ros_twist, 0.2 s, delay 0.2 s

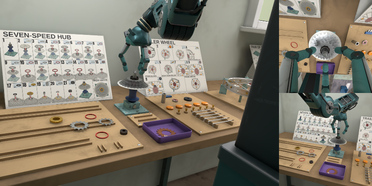R 563 -166 166, 0 -1 -100, -46 -89 0, 59, tips 0 -38 153, 33 19 152, -33 19 153. Base. Camera -198 317 367, 79 -53 -32, -52 -84 11

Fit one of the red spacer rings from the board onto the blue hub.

twist: {linear: {x: 0.000, y: 0.004, z: 0.015}, angular: {x: 0.00, y: 0.00, z: 0.00}}
gripper: {position: 0.059}
thumb: {thumb_x: 0.000, thumb_y: 0.000, thumb_z: 0.000}
index: {index_x: 0.000, index_y: 0.000, index_z: 0.000}
middle: {middle_x: 0.000, middle_y: 0.000, middle_z: 0.000}
cmd_vel: {linear: {x: 0.000, y: 0.000}, angular: {z: 0.00}}
